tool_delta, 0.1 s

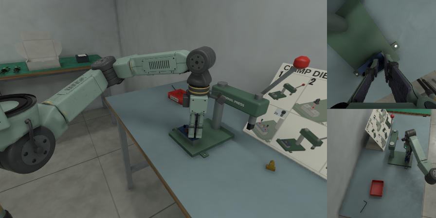R 107 349 491, 0 100 0, -11 0 -99, 14. Base. Camera 416, 0 47 88, 100 1 0

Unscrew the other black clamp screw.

R501500500500500555492 B500500500
